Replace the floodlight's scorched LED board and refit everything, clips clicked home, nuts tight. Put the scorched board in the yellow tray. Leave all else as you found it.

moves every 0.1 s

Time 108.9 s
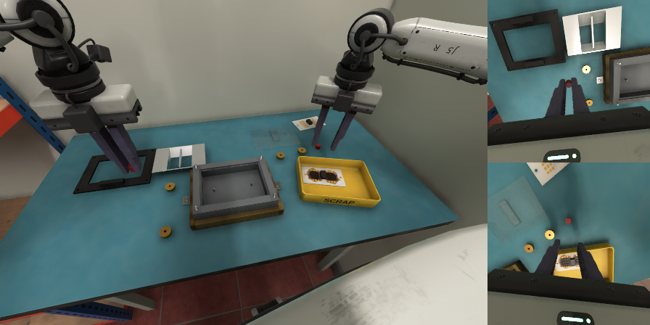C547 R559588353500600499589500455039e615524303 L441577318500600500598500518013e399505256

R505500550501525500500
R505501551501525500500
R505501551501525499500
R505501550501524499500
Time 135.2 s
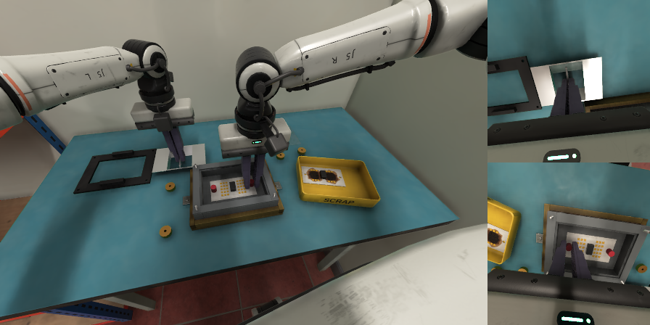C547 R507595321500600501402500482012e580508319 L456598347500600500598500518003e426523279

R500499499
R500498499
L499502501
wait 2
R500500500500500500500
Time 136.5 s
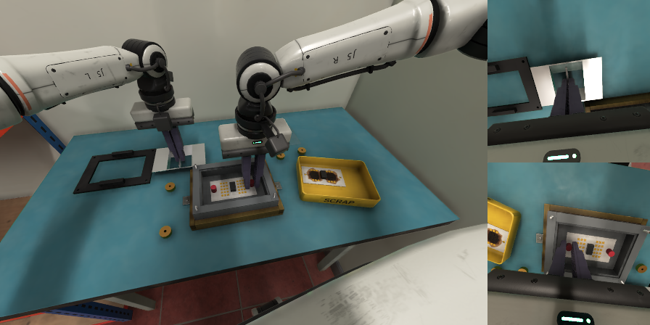C547 R507595321500600501402500482021e580508318 L456598347500600500598500518003e426523278

hold
hold
R500500500 L500501500
R500493500499500500500 L500493500
R500484500 L500483500
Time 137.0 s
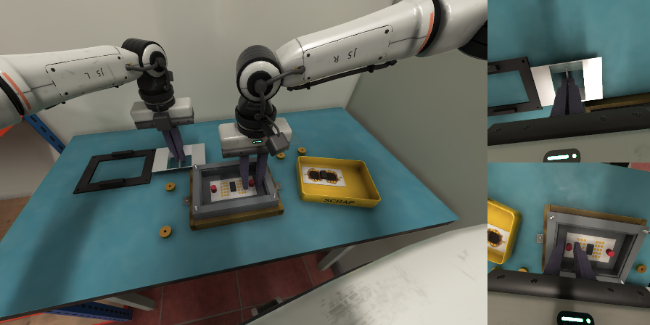C547 R507593320500600500402500482022e580508318 L456597347500600500598500518003e426522278

R501478502 L504468498
R503475507500500500517 L509457494
R508477521 L518460487
R514482536 L528470480
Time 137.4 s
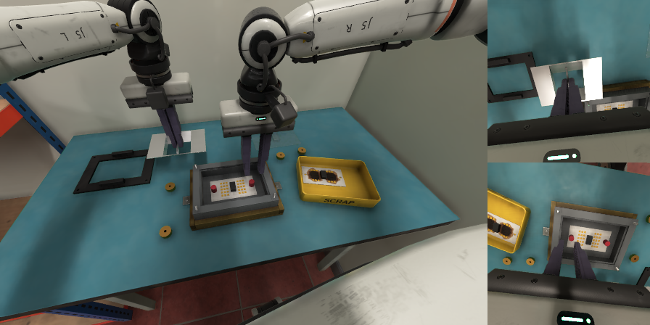C547 R509583325500600500402500482022e583505316 L460581344500600500598500518003e427514276

R518489545 L536484474
R519495548 L540494471
R519499549 L542500470
R520501550e498505503 L543501469
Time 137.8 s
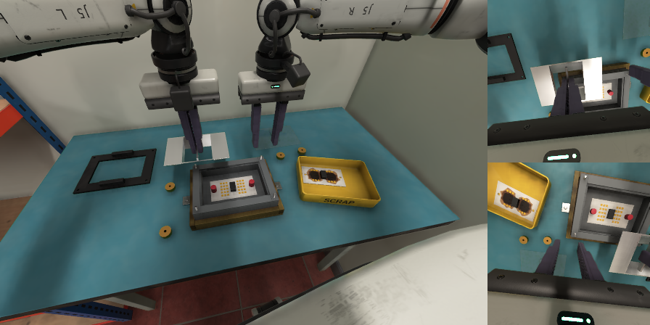C547 R516580343499600500402499482039e586509316 L474577334500600500598500518003e428508274

R520502550 L542504470
R519503549 L539507472
R517512546501499499500 L530512479
R515520542 L519514486
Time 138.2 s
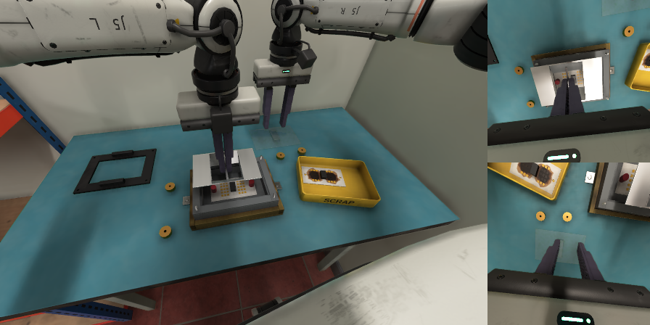C547 R525582367500600499402500481039e583512319 L493580320500600500598500518003e434506275

R511524530 L508511494
R505523515 L502504498
R501515505
hold
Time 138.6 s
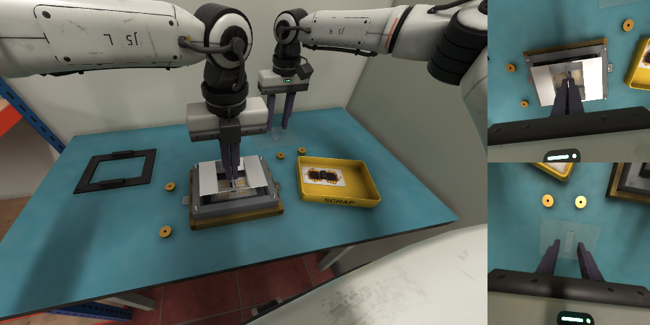C547 R529591375500600499402500481039e580518321 L496583318500600500598500519003e434506275

R499501500
hold
R500500500
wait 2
L501500499
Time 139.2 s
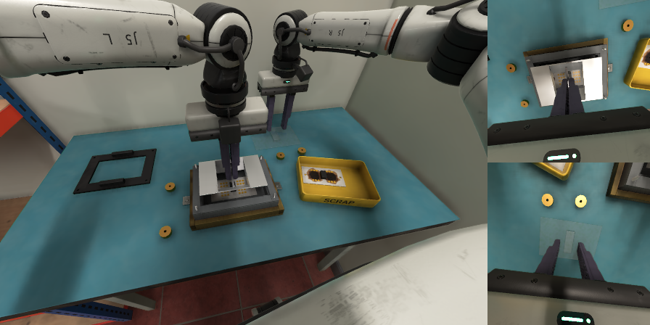C547 R529592375500600500402500481039e580518321 L495583318500600500598500518003e434506275

hold
hold
hold
R500510500 L500508500
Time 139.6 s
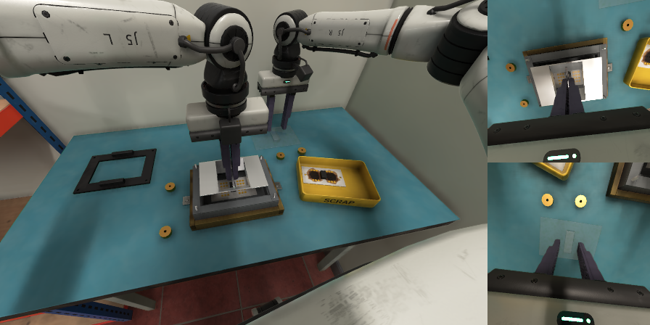C547 R528592375500600500402500481039e580518321 L496583318500600500598500518003e434506275

R499519501 L501515500
R500521501 L501516501
R500516500500500500472 L500513500
R500509500 L500512500
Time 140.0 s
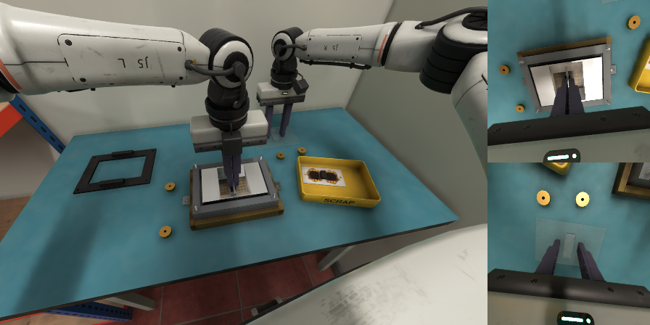C547 R528600375500600500402500481039e580521322 L496590318500600500598500518003e434509277

L499510500
L500506500
hold
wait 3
L500500500500500500517
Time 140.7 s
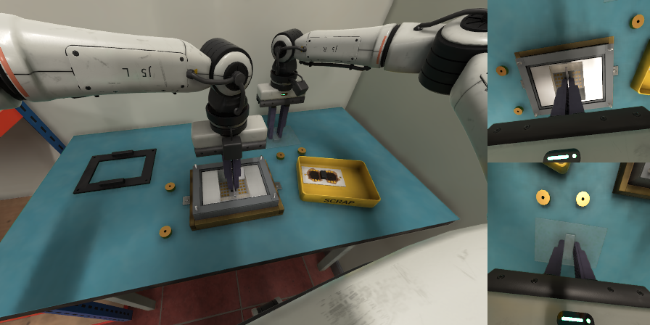C547 R528600375500600500402500481021e580521322 L496592318500600500598500518003e434510277

hold
hold
hold
R500494500 L500496500
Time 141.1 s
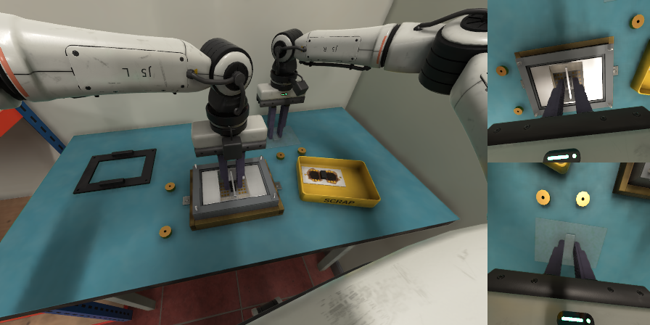C547 R528600375500600500402500481021e580521322 L496592318500600500598500518020e434510277

R500484499 L499488500
R497471495 L493481502500503500500
R493461488e502480494 L481476505500510500500
R487460478e503477492 L468478508500517500540
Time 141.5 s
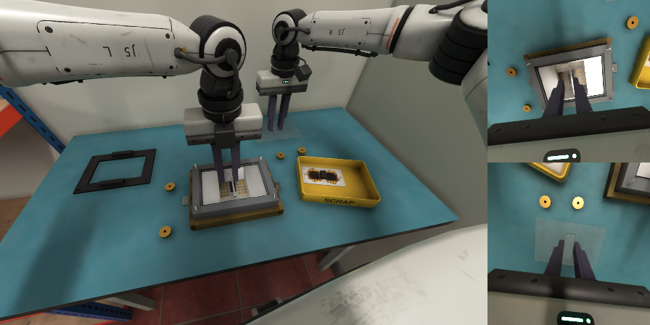C547 R527589373500600500402500481021e581516320 L492584319500600500599500512020e431508275

R481469467 L457486510500523500540e472497491
R477481460 L452493512500526500540
R475491456 L450497513500527500540
R474497455 L450500513500527501540
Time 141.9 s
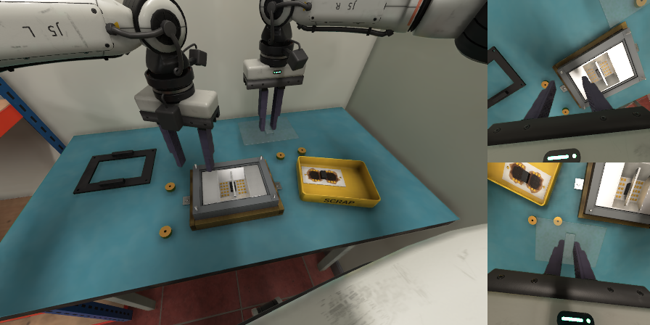C547 R517579356500600501402501481021e582509318 L472580324500600500597500474068e418509271

R474499454 L450500513500528501540
R474499454 L450500512500528500539
R473500454 L450500512500527500500
R473502455e484489499 L449500513500527501500
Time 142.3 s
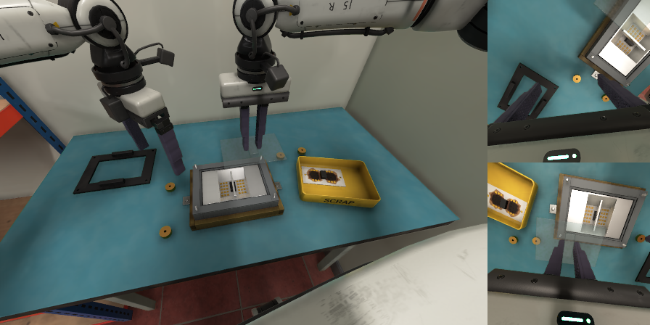C547 R506579336500600501402501481021e578505317 L450580330500600500578500437128e408513267

R475503456 L450500513500528501500
R479505462 L450501513500528500500
R484507473499501501500 L450503513500527500500
R491507485 L452509512500526501500
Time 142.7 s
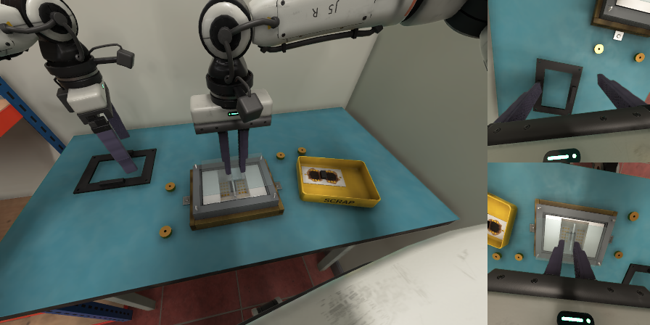C547 R497581320500600500402500481021e571502317 L427581335501600499546499411128e402517265

R497504494 L456516512501524501500
L467522509501519500500
L482523505500511500500
L493517502500504501500
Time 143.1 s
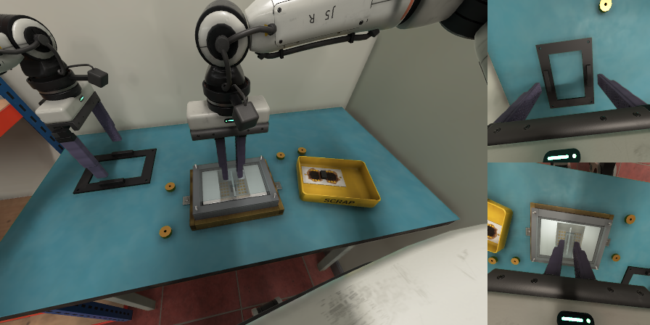C547 R496582318500600500402500482021e570502318 L413589339501600499520499402128e401523265

hold
L500501500
hold
hold
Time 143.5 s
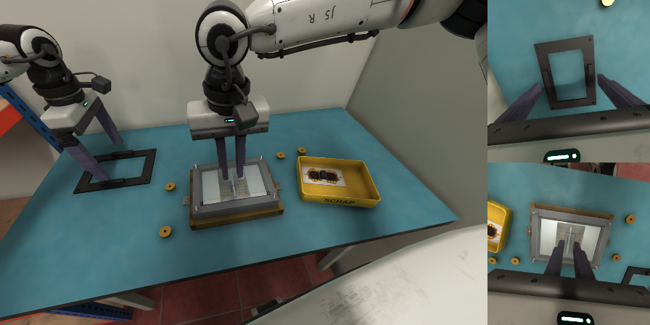C547 R496582318500600500402500482021e570502318 L412591339500600500519500402128e400524265

R499504501 L500509500
R499509501 L500519500
R499511500 L500521500
R500509499 L500516500500500500477
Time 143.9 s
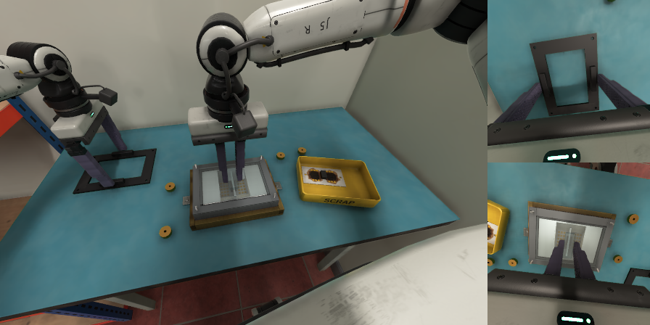C547 R496585319500600500402500482021e570504318 L412598339500600500519500402128e400527265

R500508499 L500509500
R500510500
R501509500
R501509500499499499500 L500500500
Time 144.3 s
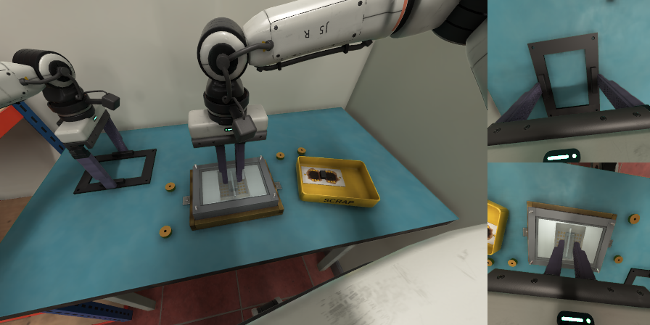C547 R495586319499600501402500482021e569504319 L412600339500600500519500402123e400528266

hold
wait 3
R500503500
R501498500
R501497499
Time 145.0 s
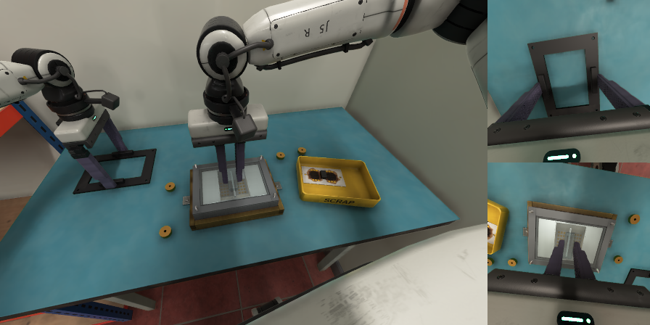C547 R496586319500600500402500481021e569504318 L412599339500600500519500402123e400528265

R500498499
R499504499
R500508500
R500507500
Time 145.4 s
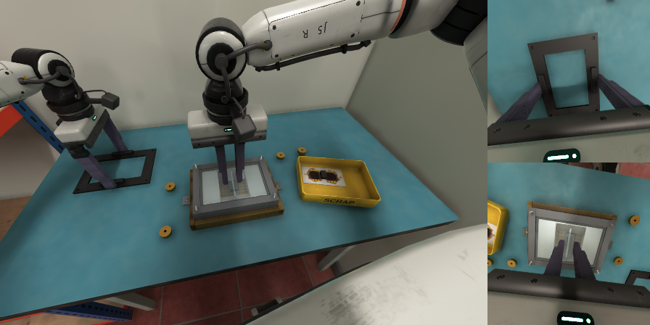C547 R495586318500600500402500481021e569504319 L412600339500600500519500402123e400528265

R501507500
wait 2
R501502500
R501498500
R500497500
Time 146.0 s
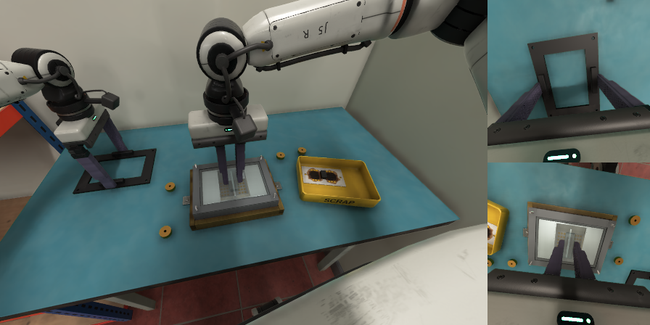C547 R496586318500600500402500481021e569504319 L412599339500600500519500402123e400528265

hold
R499503500
R499507500
R500506500
R500506500
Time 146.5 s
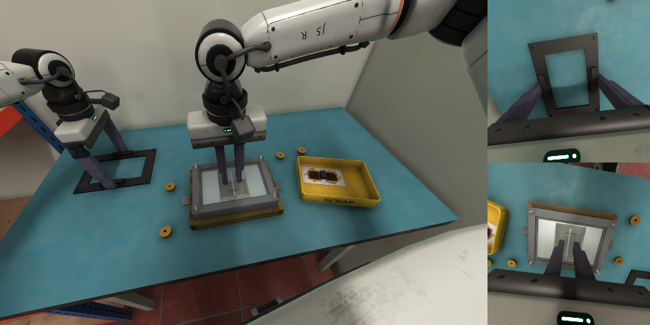C547 R495587319500600500402500481021e569504319 L412600339500600500519500402123e400528265

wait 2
R500502500
R500498499
R499497499
hold
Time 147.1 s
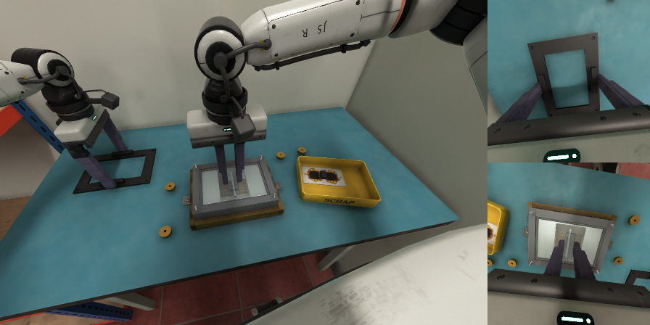C547 R495586318501600500402501481021e569504319 L412599339500600500519500402123e400528265

R498502500e499498499
R499506500500500501500e499500500
R499506499e500501501
R499506499
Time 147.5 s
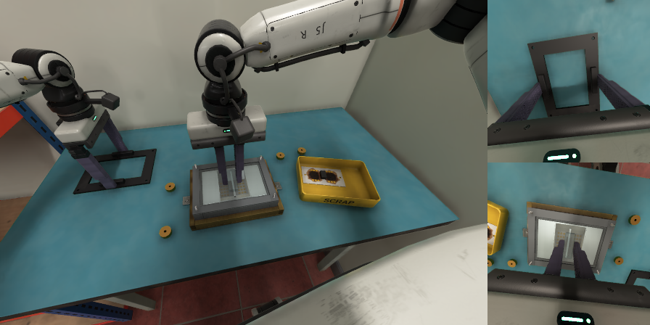C547 R495587318501600500402501481021e568504319 L412600339500600500519500402123e400528265

hold
hold
R499504499
R500502500500500501515
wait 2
R500500500
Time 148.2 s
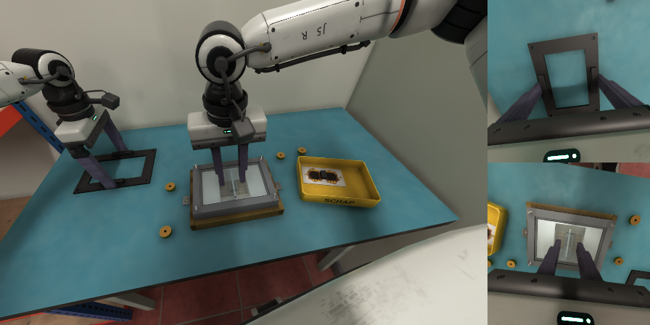C547 R495587318500600500402500481036e569504318 L412600339500600500519500402123e400528265

R500498500 L500499500
R500492500500498500500 L500491500
R503486503500494500504 L502479500
R513485512500480500500 L508467498
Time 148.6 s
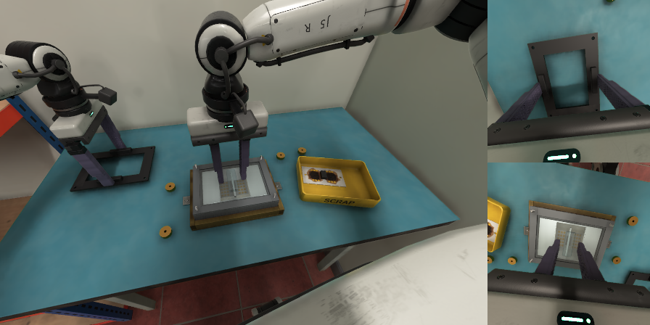C547 R496584319500600500403500477040e570503318 L413595339500600500519500402123e400526265

R524488521500464500500 L516460496
R530493527500454500500 L528463494e506477498
R531497530500450500500 L538471491
R532499530500449499500e525515498 L545483488
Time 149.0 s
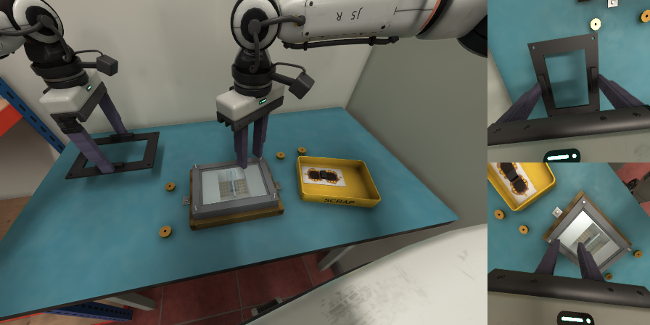C547 R508580330499600500435500424040e582509318 L424580336499600500519500402123e402517264

R532501530500448499500e523511496 L549492488
R532503530500448500500 L549498488
R532506530500449500500 L550500487
R531515529501451500500 L550500487
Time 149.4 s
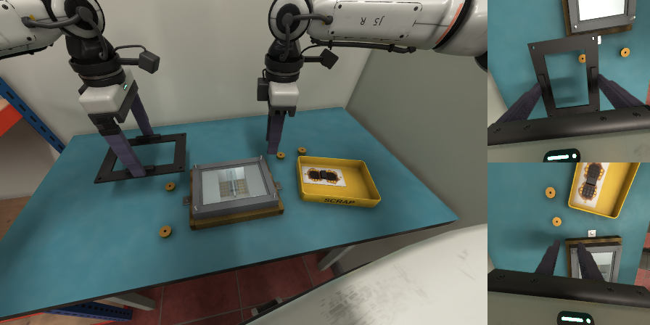C547 R522581343499600499507499400040e592515316 L446578331499600500519500402123e407514267

R528523526501455500500 L550499488
R518526517500470499500 L550499488
R508523508501486499500 L550500487
R502513502501495500500 L549500487
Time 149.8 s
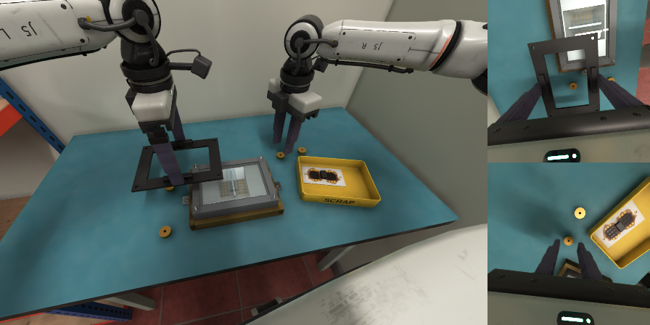C547 R530590351500600499550500413040e596522316 L465578326499600500519500402123e416512271

Re501498499 L549500488
R499500500 L549500488
R499500500 L546501489
L535503491
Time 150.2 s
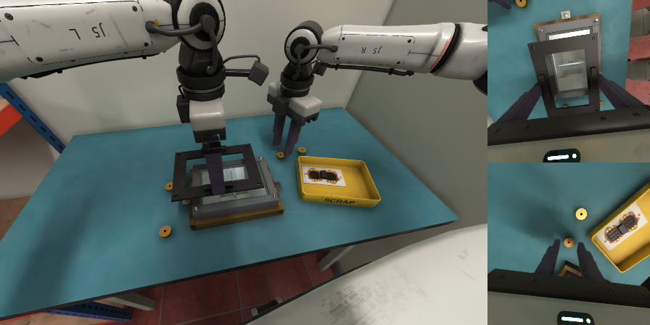C547 R530592351500600500552500415040e597521316 L489578320499600500519500402123e429511276

L524504494e515498503
L512503497
hold
hold
